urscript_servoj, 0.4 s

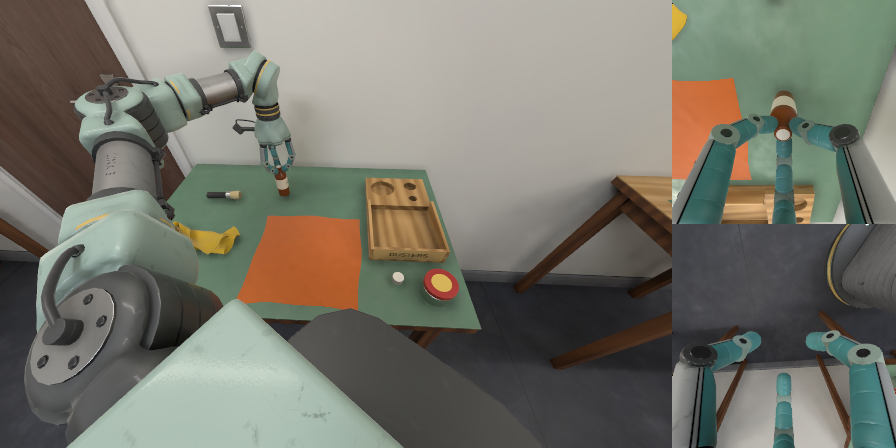R joints 88 70 -67 109 -139 143 73, 412 -409 179, 0 0 -100, 0 100 0, 55, tips 0 -36 147, 31 17 146, -31 17 146. L joints 109 71 -108 79 -120 110 36, 467 548 116, 0 0 -100, 44 90 0, 13, tips 0 15 146, 15 -8 146, -11 -6 146. Torso joints 266. Base. Head 37 47. Camera 88 49 520, 54 41 -73, 60 -80 0
servoj([1.5396, 1.2286, -1.1697, 1.8965, -2.4340, 2.4898, 1.2803]) # right
rq_move(156) # right
set_thumb([0.000, -0.036, 0.147]) # right
set_index([0.031, 0.017, 0.146]) # right
set_middle([-0.031, 0.017, 0.146]) # right
servoj([1.8944, 1.2341, -1.8854, 1.3764, -2.0904, 1.9214, 0.6202]) # left
rq_move(231) # left
set_thumb([0.000, 0.015, 0.146]) # left
set_index([0.015, -0.008, 0.146]) # left
set_middle([-0.011, -0.006, 0.146]) # left
set_torso([0.266])
set_base([0.000, 0.000, 0.0000])
set_head([0.6490, 0.8213])

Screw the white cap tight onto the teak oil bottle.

servoj([1.5366, 1.2255, -1.1673, 1.8980, -2.4204, 2.4831, 1.2623]) # right
rq_move(155) # right
set_index([0.031, 0.018, 0.146]) # right
set_middle([-0.031, 0.018, 0.146]) # right
servoj([2.0371, 1.2255, -1.8162, 1.5873, -2.0896, 2.1055, 0.7598]) # left
rq_move(255) # left
set_thumb([0.000, 0.001, 0.139]) # left
set_index([-0.004, 0.002, 0.135]) # left
set_middle([0.007, 0.003, 0.135]) # left
set_base([0.000, 0.000, -0.0003])
